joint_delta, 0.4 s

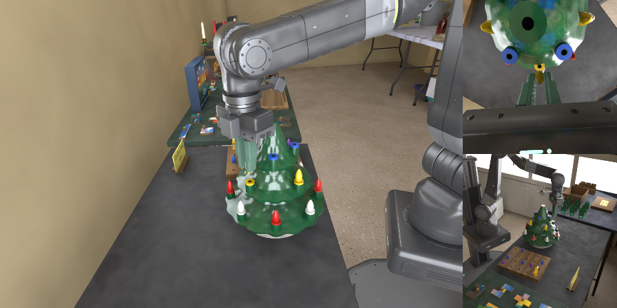R joints -37 25 76 0 79 152, 485 234 191, 0 0 -100, -91 43 0, 13. Torso joints 301. Base. Camera 300 649 478, 40 -77 -50, -90 -42 -9

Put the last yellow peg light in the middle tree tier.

R501501508500491499487 B500500500
